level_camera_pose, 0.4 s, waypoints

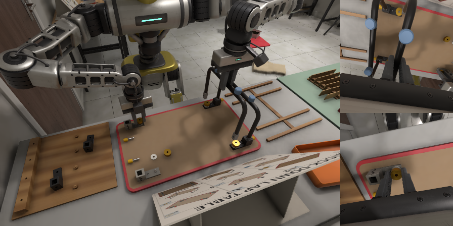R -131 549 494, 0 100 0, 93 0 36, 23. L 175 374 482, 0 100 0, -95 0 -32, 13. Base. Camera 591, -1 72 69, 100 2 0
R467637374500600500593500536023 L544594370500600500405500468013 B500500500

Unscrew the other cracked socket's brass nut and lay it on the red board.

R467637374500600500535500594000 L544593370500600500405500468000
